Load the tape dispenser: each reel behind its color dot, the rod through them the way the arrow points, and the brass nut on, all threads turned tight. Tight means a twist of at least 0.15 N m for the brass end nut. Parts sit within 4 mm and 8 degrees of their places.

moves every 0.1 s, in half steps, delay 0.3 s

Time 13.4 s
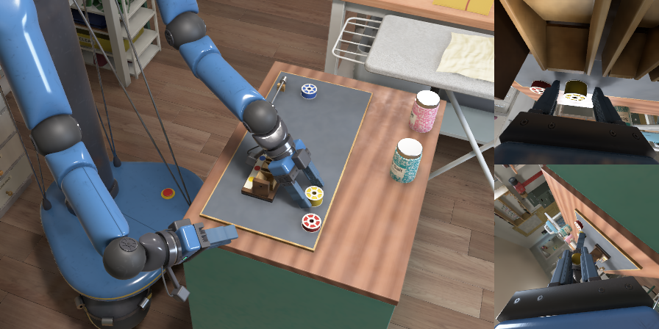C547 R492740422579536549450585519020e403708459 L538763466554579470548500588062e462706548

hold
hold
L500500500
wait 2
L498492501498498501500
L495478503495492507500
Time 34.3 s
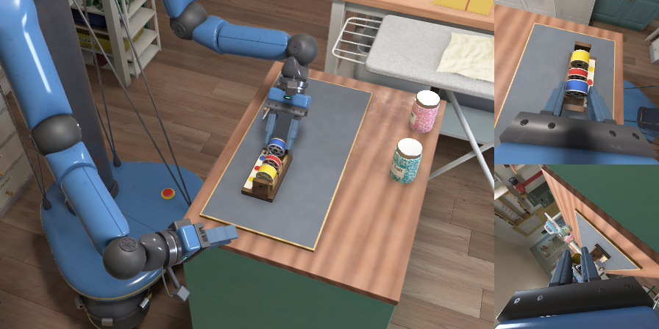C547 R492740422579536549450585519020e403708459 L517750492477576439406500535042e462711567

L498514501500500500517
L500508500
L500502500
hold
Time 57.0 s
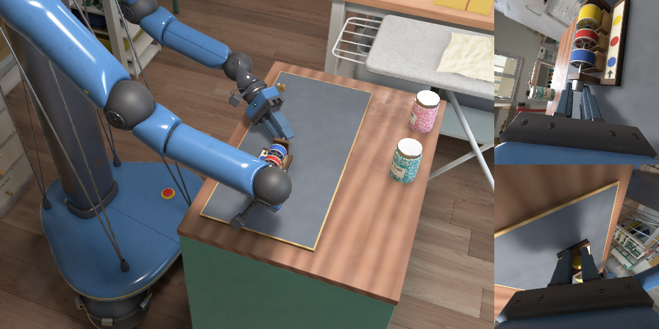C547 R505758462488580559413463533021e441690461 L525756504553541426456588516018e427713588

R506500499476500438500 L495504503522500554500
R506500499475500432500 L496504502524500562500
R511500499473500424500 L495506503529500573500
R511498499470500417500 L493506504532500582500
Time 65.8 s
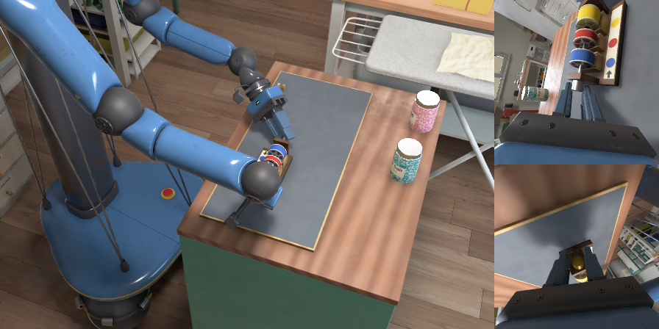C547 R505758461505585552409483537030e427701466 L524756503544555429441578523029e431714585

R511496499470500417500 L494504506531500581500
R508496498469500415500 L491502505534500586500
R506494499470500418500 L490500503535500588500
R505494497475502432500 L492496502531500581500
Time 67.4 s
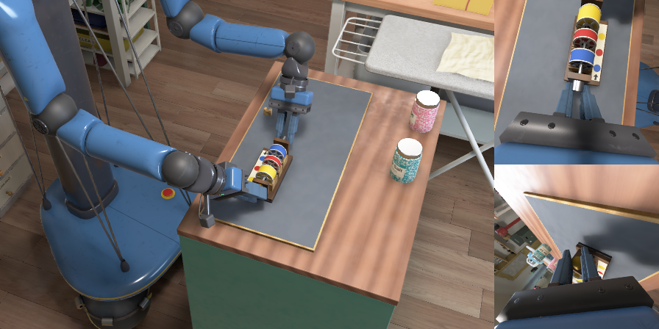C547 R507757461559575531420551532020e404712477 L523757504501584446409523534018e448714575

R492498502526500566500 L505494497478502441500
R494498501520500555500 L504494498483502450500
R494498501516500543510 L502494499486502460510
R496496500509500525500 L500496500492502477500
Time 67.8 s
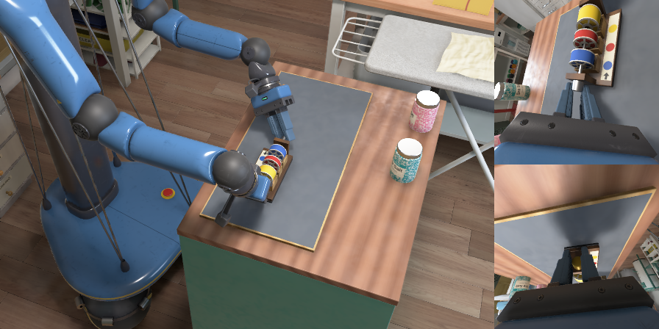C547 R505758461511586550407491537020e430699465 L524757504541559430436573524018e430714585

R498498501501500506500 L498498501499500494500
R502500499493500483500 L497500499507502514500
R504502498488498464500 L497502499512502532500
R504502498482500449500 L498504501517500545500
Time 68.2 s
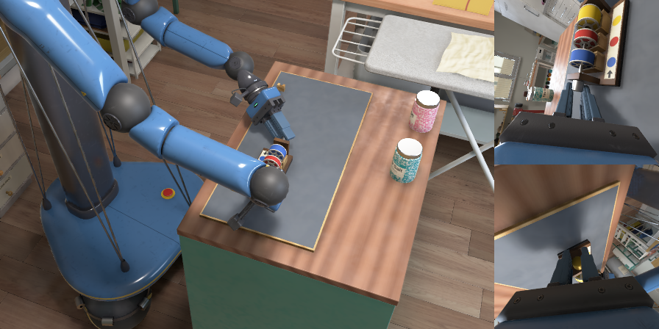C547 R504758462489581558414463535027e441690461 L525756503552541425455588517018e427713587

R506500499476500438500 L495506503522500554500
R506500499473500433500 L496504505525500561500
R510500497472500425500 L495504503528500571500
R511498499470500417500 L493506504531500581500
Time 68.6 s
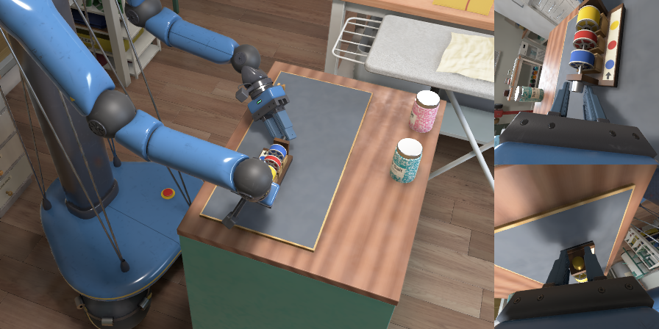C547 R505758461509586551408488537030e428701466 L524756503542557429438575524028e431714585

R510494497469500415500 L490504503534500586500
R508492498470500417500 L490500503535500588500
R505494497474502430500 L492496502531502581500
R503496496479502448500 L493496504527502569500
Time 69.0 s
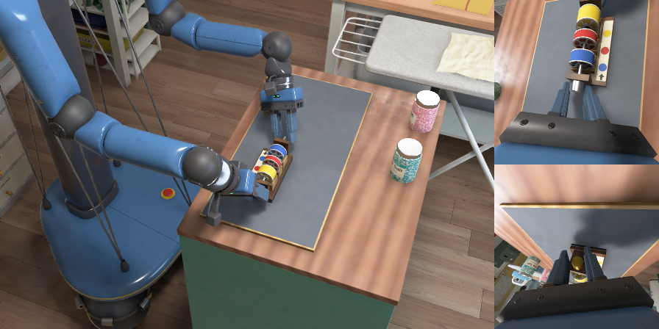C547 R507757461562573530421554530030e397713481 L523758504497585447409519536028e458712570

R501498497487502466482 L495496503520502551482
R499500498494502485500 L496496502509500525500
R500500500502500504500 L500498500496500493500
R499502503509498522500 L502502499484500461500
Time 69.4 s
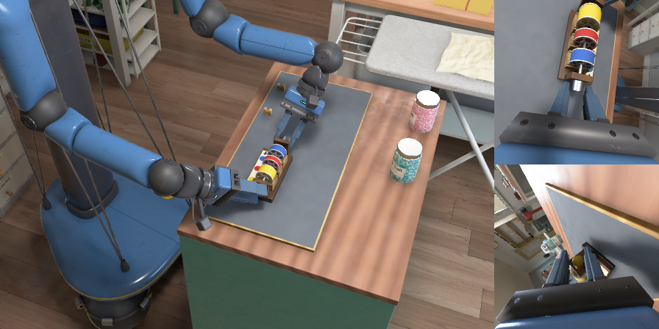C547 R508756460589542519455588517030e386714486 L521757505449579467415459533028e482702559

R497502504515498542500 L503502496477500440500
R495504503524500562500 L504502495472500425500
R495506503531502576500 L508502494469502415500
R493508504533502584500 L509498495468502413500
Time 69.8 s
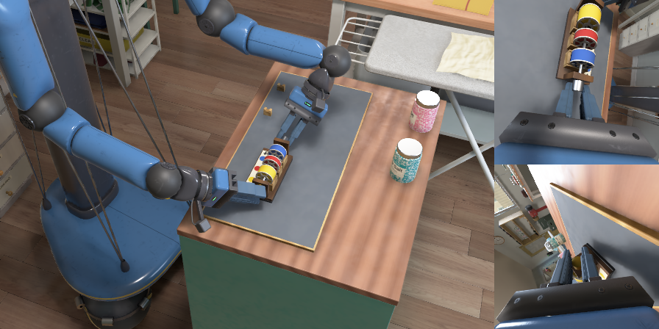C547 R508756460585548520448583520020e389714485 L522757505459583462410472535018e471708564

R493506504534500586500 L509496495469502415500
R492502502531500581500 L506496494471504423500
R490500503528502574500 L504494495475504432500
R492500502524502567500 L503492496477504440500
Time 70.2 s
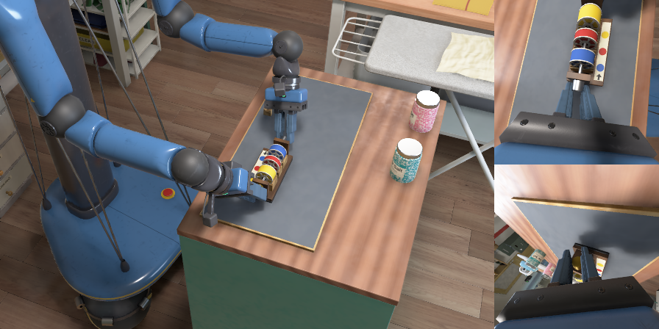C547 R507757461554577533417544533020e404712478 L523757504506583444411530534018e449714575

R492498502521500557500 L501494497482502449500
R494498501518500547510 L501494497487502457511
R496496500510500528500 L500496500491502475500
hold
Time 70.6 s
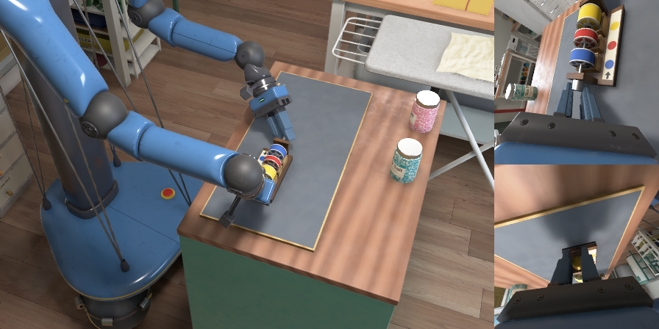C547 R505758462503585553409481536020e434696463 L525756504546552428443579521018e429714586

R502500499493500486500 L497498499506502511500
R502502499486500465500 L497500499513502529500
R504502498480500449500 L498502501519500544500
R507500496477502440500 L496506502522500554500
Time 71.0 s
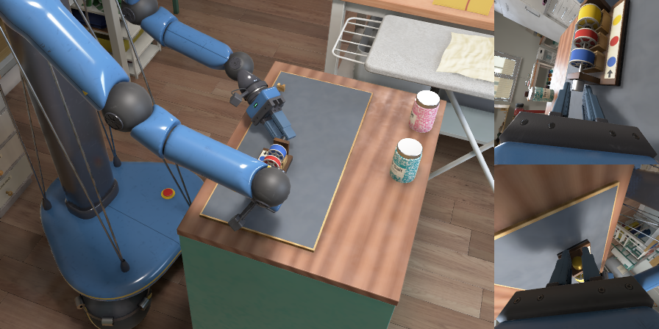C547 R505757461490581558413464534030e439692462 L525756503552542425454587517029e428713587

R508500498476500433500 L495506503523500560500
R508500498472500426500 L495506503527500569500
R510496497470500417500 L493504504533500580500
R510494497469500415500 L490502503534500586500
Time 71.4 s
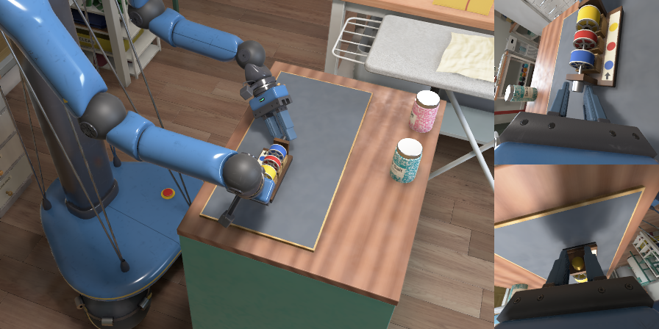C547 R505758461524586544407507537030e417707471 L524757503532567433428563529029e438714581

R508492498468500418500 L488500504534500586500
R505492497473502428500 L490498503531502581500
R503494496480502445500 L492496502527502572500
R503498496485502463482 L495494503520500555481
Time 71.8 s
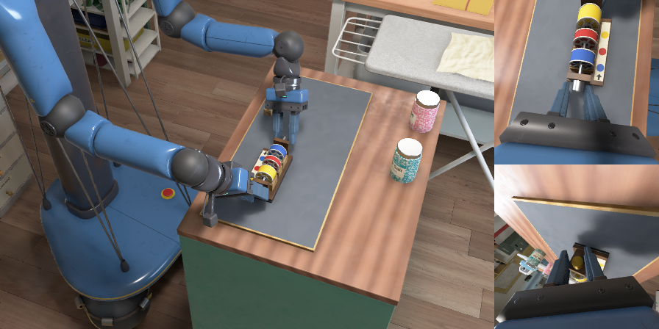C547 R507757461571565526430566527030e392714483 L522758504485587453407503536029e464710567

L496496502510500528500
R500500500501500502500 L498500501499500498500
R498500501507500517500 L502500499489500470500
R496502502513500534500 L504502498480500449500
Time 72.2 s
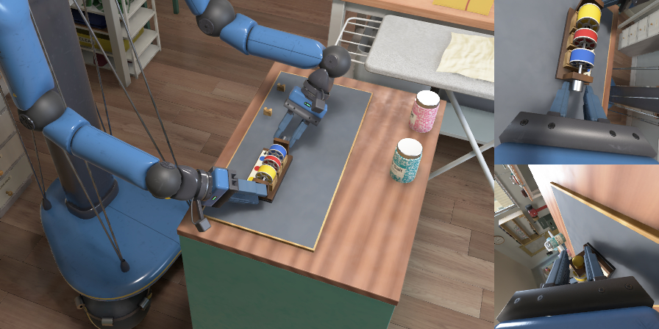C547 R508756460590540518457589517030e386714486 L521757505447578467416456533029e481702559

R497504504521498552500 L505502497474500434500
R495506503526500566500 L507502496472502426500
R492506502528502574500 L508500494473502424500
R492506502529502577500 L508498494472502422500
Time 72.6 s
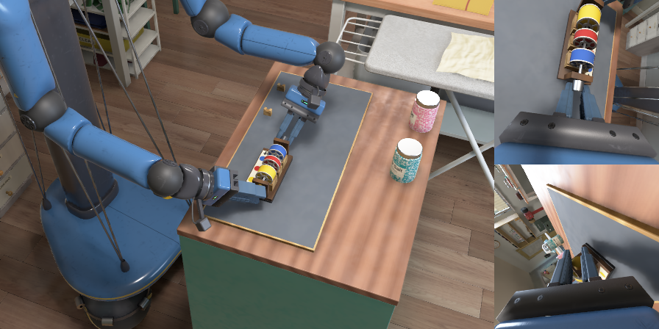C547 R508756460585549520447582521020e388714485 L522757505461583461410474535018e473707563

R491506505531502581500 L508494494469502424500
R491504505530502574500 L507494496473502431500
R491500505525500559500 L505494497479502443500
R493498504517500541500 L502496499487502462500
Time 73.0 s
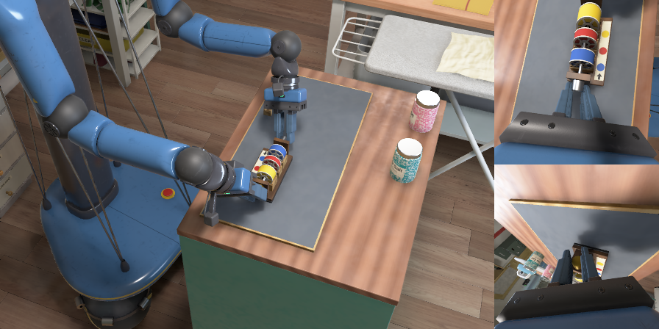C547 R507757461551579533415541533020e405712477 L523757504507583444411531534019e449714575

R495498503509502522500 L500496500493502479500
R498498501505500509490
R500498500501500502500 L499498498498500496500
hold
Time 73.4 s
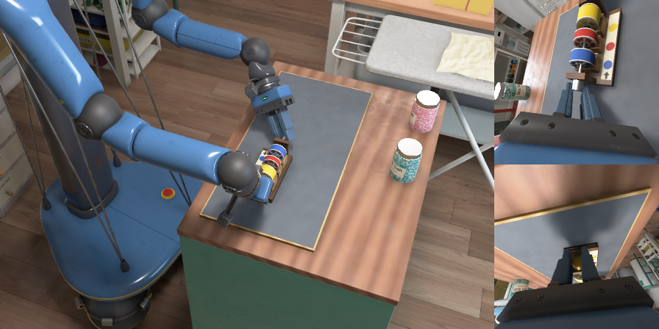C547 R505758461516587547407497536020e424703468 L524757504535565433430566527019e434714583

hold
hold
R496500502509500522500 L501498497492500480500
R495500503517500541500 L503496496484502461500
R495498503515500542500 L503496496483502459500
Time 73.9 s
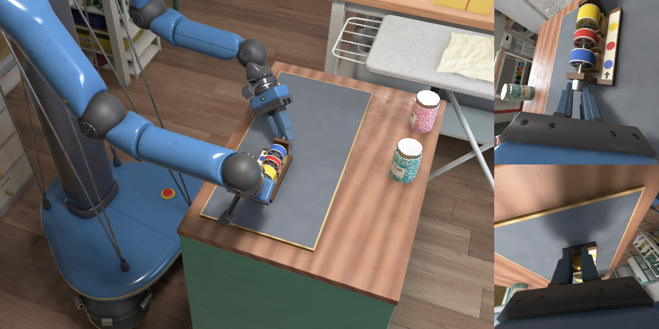C547 R505758461513586548407494537019e425702468 L524756504537563432433569527018e433714584

R495498503512502532500 L502494499487500466500
R496498502508502519500 L499496498493500479500
L499496498
R498498501
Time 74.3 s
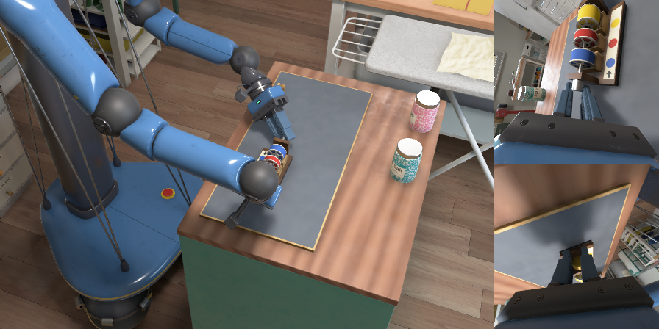C547 R505758462494583556411470535020e438692462 L525756504549547426449584520019e428713587

hold
R498498501502502504523 L499498498499500498524
hold
R500498500
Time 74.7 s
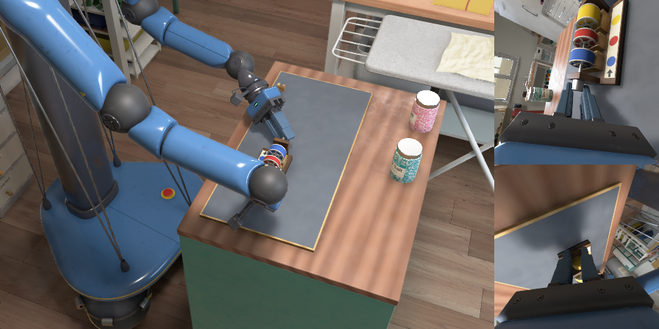C547 R504758462490581558413465534020e440691461 L525756504551543426454587518018e427713587

R500498500501500502500
L498498501
hold
hold
hold
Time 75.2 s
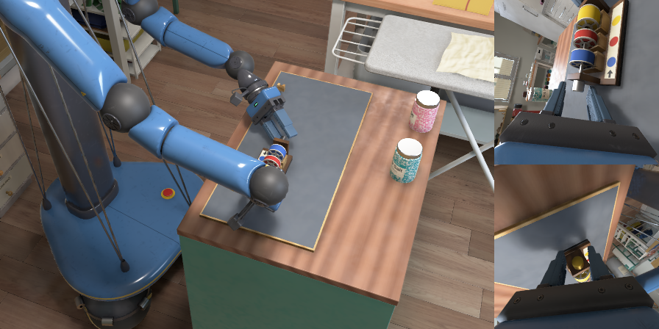C547 R504757462490581558413464534043e440691461 L525756503552542426454587518042e427713587

R499498498
L498498501
R501496497500500500514 L497496506500500500514
R500486487 L491490521
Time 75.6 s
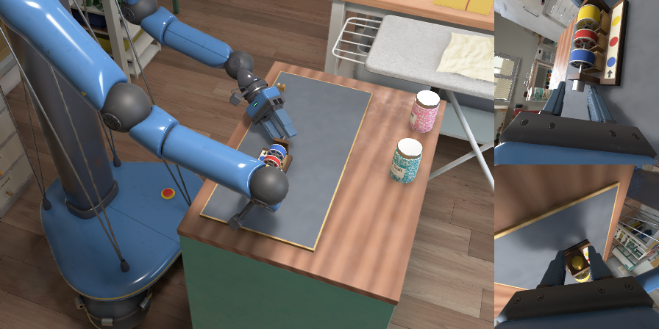C547 R504757462490581558413464534043e440690461 L525756503552542426455587518042e427713587

R499472473 L486480537
R498456462 L488456549
R498444458 L492436554
R497450465 L498440544
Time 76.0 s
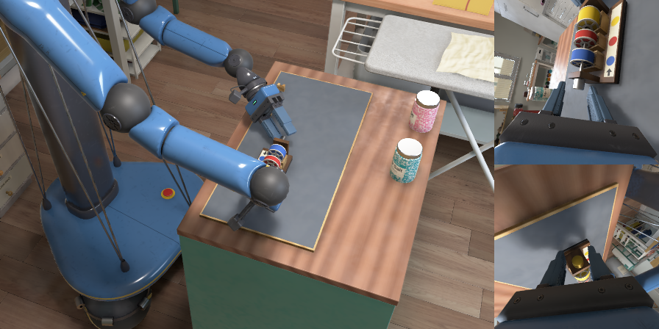C547 R504755459489581558413464534054e440690459 L523754507552542426454587518056e423712589

R497464477 L501456527
R498482488 L502476512
L502492504
hold
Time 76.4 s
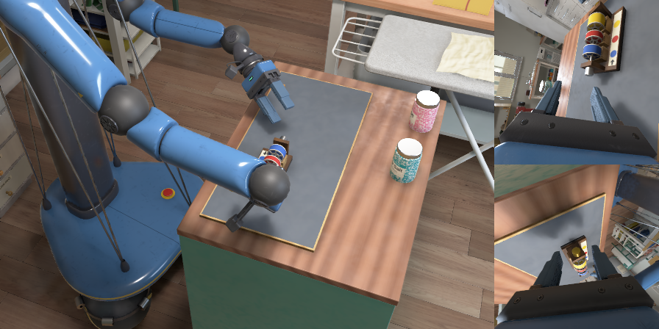C547 R504746452490581558413464534057e440688456 L522743516552542426455587518056e417711588

hold
hold
hold
hold
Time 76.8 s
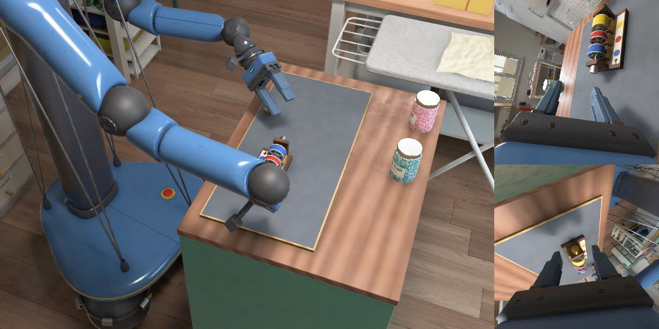C547 R504743450490581558413464534057e440688455 L522740518552542426454587518056e416711588

hold
hold
hold
hold
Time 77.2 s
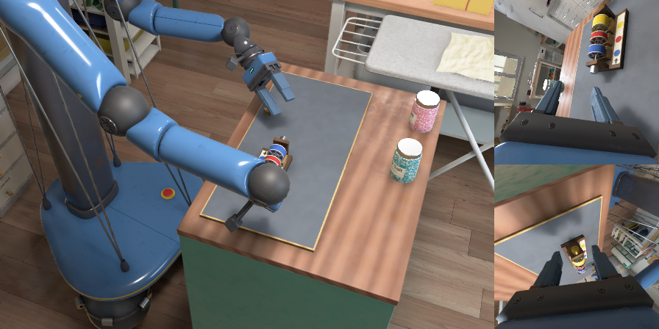C547 R504743451490581558413464534057e440688456 L522740518552542426455587518056e416711588

hold
hold
hold
hold
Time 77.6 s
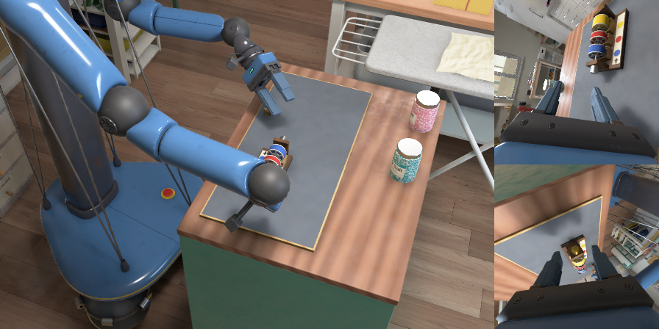C547 R504743451490581558413464534057e440688456 L522740518552542426455587518056e416711588

done
